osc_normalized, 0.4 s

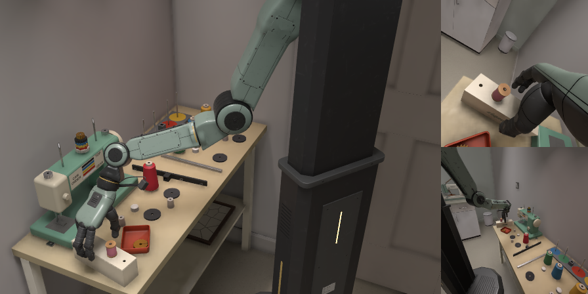R 193 536 89, 0 0 -100, -45 89 0, 85, tips 20 4 149, 31 108 150, 8 109 150, -13 48 80. Base. Camera -918 764 1102, 74 -41 -54, -48 -88 0

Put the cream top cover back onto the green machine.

[-0.001, -0.002, -0.168, 0.004, 0.005, 0.001, -0.48, 0.000, 0.000, 0.000, 0.000, 0.000, 0.000, 0.000, 0.000, 0.000, 0.000, 0.000, 0.000, 0.000, 0.000, 0.000]
